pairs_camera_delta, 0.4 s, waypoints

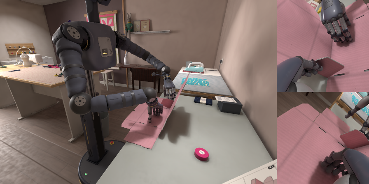R 91 156 793, 2 93 37, 43 -35 83, 74, tips 16 2 124, 21 93 125, 4 88 125, -12 90 122, -28 92 108. L 215 42 953, 2 97 24, -5 -24 97, 96, tips 15 12 123, 21 -104 124, 4 -106 125, -12 -107 121, -28 -105 102. Base. Camera 1316, -1 -93 -37

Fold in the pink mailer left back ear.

R: position x=-2 y=+18 z=+4 rotation rx=+0.0 ry=-0.4 rz=+0.7 grip=-16 thumb thumb_x=+0 thumb_y=+21 thumb_z=+0 index index_x=+0 index_y=-9 index_z=+1 middle middle_x=+0 middle_y=-3 middle_z=+0 ring ring_x=+0 ring_y=+0 ring_z=+0 little little_x=+0 little_y=+0 little_z=+0 | L: position x=-19 y=+23 z=-35 rotation rx=-0.1 ry=-11.6 rz=-4.4 thumb thumb_x=+0 thumb_y=+0 thumb_z=+0 index index_x=+1 index_y=-3 index_z=-1 middle middle_x=+0 middle_y=+0 middle_z=+0 ring ring_x=+0 ring_y=+0 ring_z=+0 little little_x=+0 little_y=+0 little_z=+0 | base forward=+0 left=+0 turn_left=+0.0
